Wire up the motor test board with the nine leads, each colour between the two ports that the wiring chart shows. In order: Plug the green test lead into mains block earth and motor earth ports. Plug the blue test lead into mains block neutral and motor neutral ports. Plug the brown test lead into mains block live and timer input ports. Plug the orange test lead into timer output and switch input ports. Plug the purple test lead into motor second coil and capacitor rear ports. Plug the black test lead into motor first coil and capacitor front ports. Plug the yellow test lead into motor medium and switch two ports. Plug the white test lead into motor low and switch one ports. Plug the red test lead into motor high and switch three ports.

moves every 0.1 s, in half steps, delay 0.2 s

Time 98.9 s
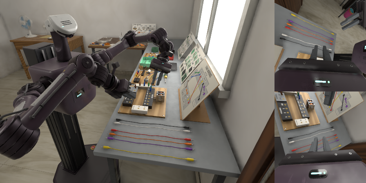C530 R494603412557571540580460456017e418579326 L524602441469575441407464503017e489561537

R499498492493490490504 L496498502505494506504
R499498478485480481500 L496498500511488515500
R501500467479474472500 L492498497516484521500e506480473
R505500458472470467500 L488500497520480524500
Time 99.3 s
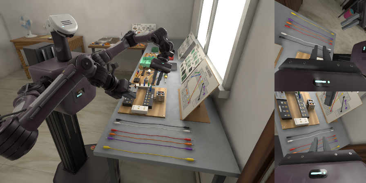C530 R495603410559570541580452465017e414580325 L524602442468575443409459497017e490561535

R513500450468470464500 L479500498520480526500e498474477
R523504444466470463500 L470502500523478527500e496476482
R538514437462472464500 L456508500525478526500e497484488
R554522434459474468500 L442520497527478525500e501498497
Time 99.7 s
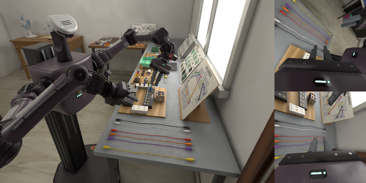C530 R499604397569561540566425501021e403585321 L518602441460577450423442473021e489556531

R575534438458474470500 L428534495528478525500e506514504
R593544443456476471500 L416542489529478526500
R603550456457480473500 L407548483530478524500
R607552470457482478500 L403552475529478522500
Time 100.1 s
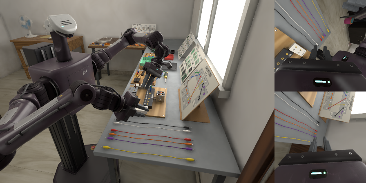C530 R515611385574557536547418533021e403589321 L504609440453578458439438451021e490558532

R610556486457484482500e580508523 L402556467529480522500
R609560499456486485500 L404558457531480521500
R606564512455486487500 L409564449536480521500
R600566523454484490500 L415568442538480520500
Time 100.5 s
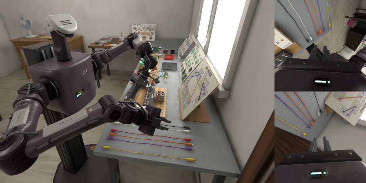C530 R539624381578556527530428563021e419592326 L483622432446579469459444428021e496565528

R592566533449484494500 L424568433539478520500
R578568542446482498500 L437570432541476519500
R558564542446482502500 L452568442543478518500
R539556533446482507500 L467562456544480515500
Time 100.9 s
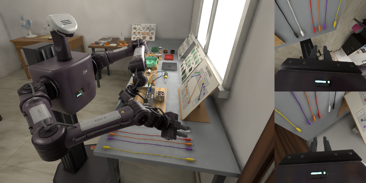C530 R560640387578561516517456588021e440593340 L467637418438576484480464409021e504572506

R521544523451482509500 L481550471541482512500
R507536515460484509500 L492542486535486509500e496512436
R501530506471488509500e529490540 L497536497525490506500
R497528503481492506500e519496529 L498528501515494504500
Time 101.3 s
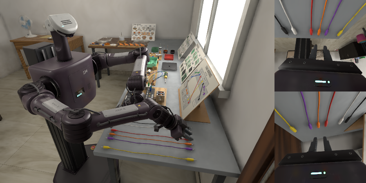C530 R566651392573569502505491599021e451590353 L463649411431572498495493400021e504577487

R499514503e511502515 L498516501507496501500
hold
R496498502500500500500 L498500501
hold
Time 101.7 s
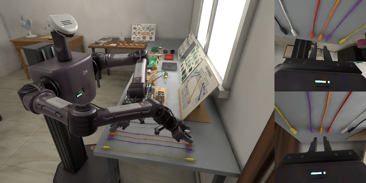C530 R566655392571571499502500600021e453589356 L463653411429571501498500400021e504579484

hold
hold
R497510503 L499514503
R496522506 L497530503
R496526506497500499500 L497536503
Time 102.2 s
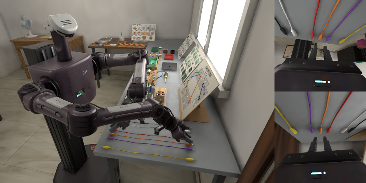C530 R566655392571571499502500600021e453590356 L463653411430571501498500400021e504579484

R497524503 L499534503
R499520503500500500500 L498528501
R497514499 L498520501500500500500
R497508499 L498510501
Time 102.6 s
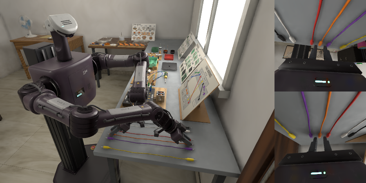C530 R566661393571571498502501600021e453592357 L463661411429571501498500400021e504583483

hold
hold
R498498501500500500479 L498502501500500500479
hold
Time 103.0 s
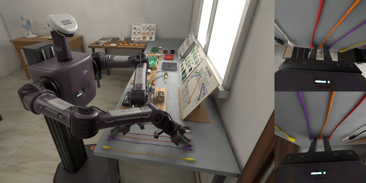C530 R566663393571571498502501600021e453593357 L463663411429570501498500400021e504584482

hold
hold
hold
hold
hold
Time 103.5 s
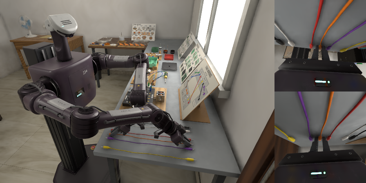C530 R566663393571571498502501600010e453593357 L463663411429570501498500400010e504584482

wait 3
R496476502511506500500 L496480502492500497500
R496454500522512501500 L497458503482502493500
R490444493534520502500 L502446510471504489500
R482444488544526505500 L506446519465504485500
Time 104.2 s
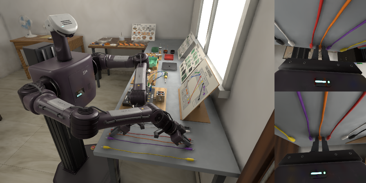C530 R566660393571571500505495600010e452592355 L463660411430572498498496400010e505582487

R472444482546528506500 L511444526462504484500
R465440476546526506500 L518440531463504481500
R455436472549528507500 L525436537466506478500
R443432471548528509500 L531432539468508477500
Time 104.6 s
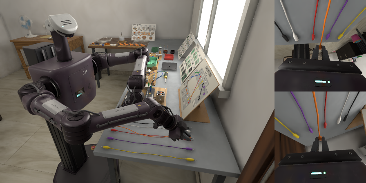C530 R561647390569572510525464590010e446592346 L465648416439577481493470405010e505578508

R433430473547528512500 L539430539470508476500e469472586
R427428474548528514500e447492456 L549428537471508474500e464474582
R420426479548528514500e444490457 L556428532473510473500e464476566
R414426484546526515500 L562428527475512474500
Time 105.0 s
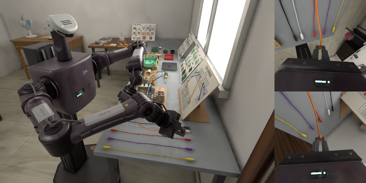C530 R549632383567571521546438564010e434592335 L474633424453580464480450416010e498572529

R410432490546526519500 L569432517479514472500
R411434498547528521500 L575434510480514470500
R417438504545528522500 L577438501482514469500
R422442513543526522500 L577442492484516470500
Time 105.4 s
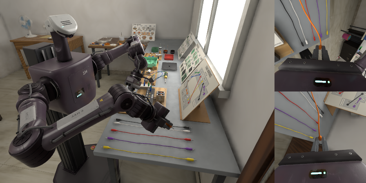C530 R530617380564570532564429528010e420591327 L488617429466581453461442429010e491568537

R431448518542526525500 L575448482489518470500
R440456522542528525500e469478490 L571456477491518469500
R452466526541528528500e479478492 L564466471491520469500
R462474528539528529500e495492498 L557474470492522468500
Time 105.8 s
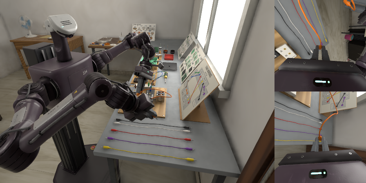C530 R514605382560569541578438490010e412588323 L506605427478582447439446441010e491561533

R475486528540528530500e497492499 L552486468494524468500
R487494525538528531500e503490501 L543494468495524469500
R495496522536528532500 L533498470496526471500
R498498521534528533500 L525498473498528470500
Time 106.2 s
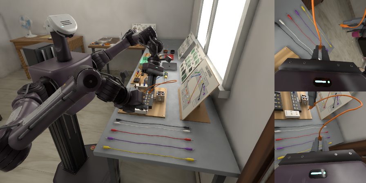C530 R507600388554568549583465457010e411586323 L518601420488583446419461457010e493556525

R504500518532528532500e520502506 L519498478499526472500
R507498515527526532500e518488505 L512498484499524474500
R505498511522522525500e511488504 L505498487499522478500
R504498509517518519500 L503498492500516485500e496488486
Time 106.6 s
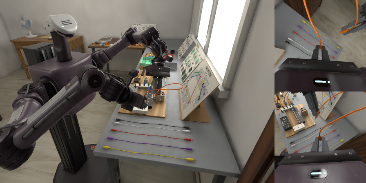C530 R508600391548568555576499435010e414585324 L524601415495585447405479475010e493552520

R502498505509510511500 L501500497500508491500
hold
hold
L498498501
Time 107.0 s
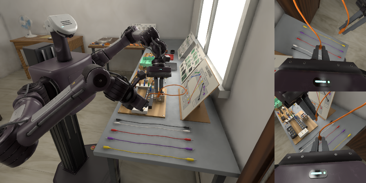C530 R509600393546568557567515428010e416584325 L525601413499585447402489485010e492551518

hold
hold
B499500506
B497500515
B495500527
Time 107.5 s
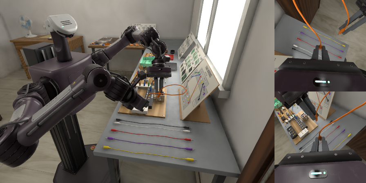C530 R509600394545568558568515429010e416584325 L526601414499585447402489484010e491551519

B493500537
B492500547
B490500555
B489500562
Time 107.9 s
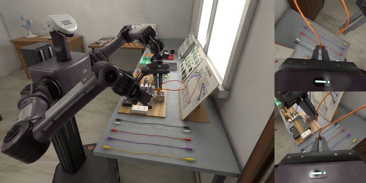C530 R512600407539568562575515436010e427584329 L526601429505585448404489474010e481551530

B487500568
R496498501 B487500573
B486499576
B486499577
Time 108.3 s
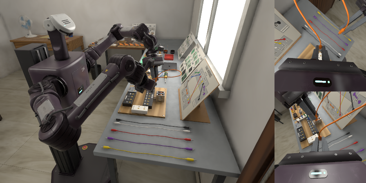C530 R514600438523568569588515455010e447584341 L522601463517585450413489452010e458551548

B486500577
B487500575
B487500571
B488500566
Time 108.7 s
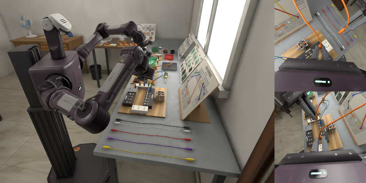C530 R508600469507568573596515477010e466584358 L511601495528585455427489433010e428551563

B489500560
B491499552
B492500542
B494500532
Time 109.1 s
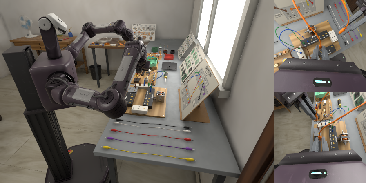C530 R500600488495568573599515493010e478584375 L499600514535585460438489422010e403551569

B496500522
B498500512
hold
hold
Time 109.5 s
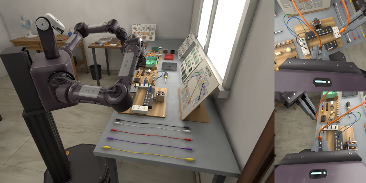C530 R496600497490568572599515500010e482584382 L492601523538585463444489418010e393551570

hold
hold
hold
hold
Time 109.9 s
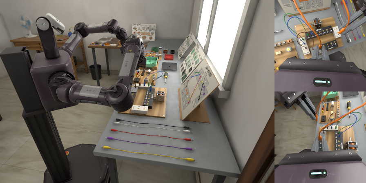C530 R496600496490568573599515500010e482585382 L492601522537585463444489418010e393551570

R493532506 L497532497
R490568513499500497500 L499566493500500496500
R482596527498500490500 L500594489496500483500
R476608537496500483500 L497606486495500472500
R474608535497500481500 L495606487492500466500
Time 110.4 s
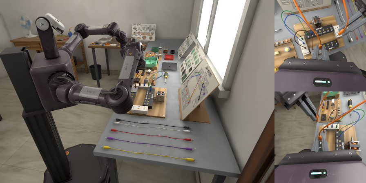C530 R495610498491569572599513500010e482590382 L493610521540584463444490418010e392558575

R482600523499502482500e498534504 L496596490494500469500e475566533
R490582509498502488500 L497578492495500481500e488546519
R496560498 L498558495
R500532496 L498532499
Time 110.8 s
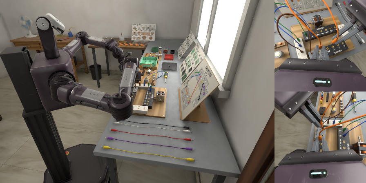C530 R490633505500571571600501499010e482598383 L492633519557572460443499418010e387571582

hold
hold
L498498499
hold
